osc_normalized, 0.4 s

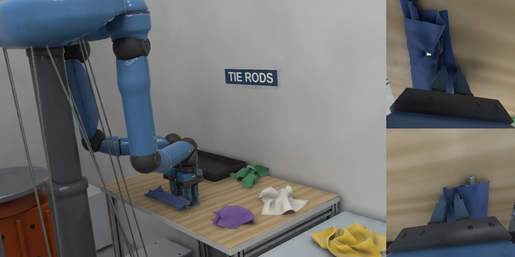R 357 -66 874, -1 0 -100, -100 2 1, 21. L 363 45 874, -3 0 -100, 100 -2 -3, 20. Base. Camera -632 -1452 1544, 58 78 -22, 79 -61 -9

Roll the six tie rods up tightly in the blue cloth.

[-0.024, -0.002, 0.000, 0.005, 0.001, -0.001, 0.75, -0.023, 0.002, 0.000, 0.001, 0.005, 0.001, 0.76, 0.000, 0.000, 0.000]
